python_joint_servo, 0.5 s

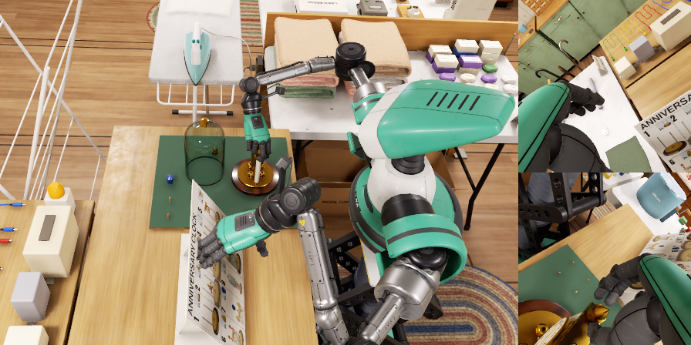R joints 90 90 -95 107 125 -83 -95, 339 -345 187, 1 1 -100, -30 95 0, 27, tips 15 26 124, 24 67 125, 6 68 125, -10 40 66, -21 39 59. L joints 89 53 -35 113 73 -115 45, 436 240 492, 0 0 -100, -100 0 0, 96, tips 15 12 123, 21 -106 124, 4 -106 125, -13 -107 122, -28 -104 102. Torso joints 292. Base. Camera 473 801 1336, -8 -67 -73, -100 4 7
right.servo_j([1.578, 1.566, -1.654, 1.872, 2.181, -1.441, -1.667])
right.gripper.move(0.027)
right.move_thumb(0.015, 0.026, 0.124)
right.move_index(0.024, 0.067, 0.125)
right.move_middle(0.006, 0.068, 0.125)
right.move_ring(-0.010, 0.040, 0.066)
right.move_little(-0.021, 0.039, 0.059)
left.servo_j([1.550, 0.924, -0.615, 1.978, 1.276, -2.010, 0.778])
left.gripper.move(0.096)
left.move_thumb(0.015, 0.012, 0.123)
left.move_index(0.021, -0.106, 0.124)
left.move_middle(0.004, -0.106, 0.125)
left.move_ring(-0.013, -0.107, 0.122)
left.move_little(-0.028, -0.104, 0.102)
torso.move(0.292)
base.move(0.000, 0.000, 0.000)

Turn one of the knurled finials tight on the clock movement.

right.servo_j([1.672, 1.259, -1.750, 1.802, 1.966, -1.906, -2.412])
right.move_ring(-0.010, 0.040, 0.065)
left.servo_j([1.551, 0.923, -0.615, 1.978, 1.277, -2.011, 0.779])
